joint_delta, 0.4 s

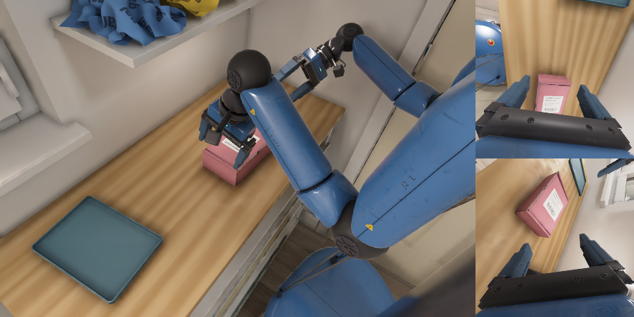R joints 7 3 104 52 -88 22, 512 -89 166, 29 76 -58, 21 54 81, 94. L joints 0 -1 127 -2 -112 -82, 445 223 178, 24 4 -97, 96 14 24, 94. Torso joints 738. Base. Camera 93 560 674, 45 -51 -73, -70 -71 6

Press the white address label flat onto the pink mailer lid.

done
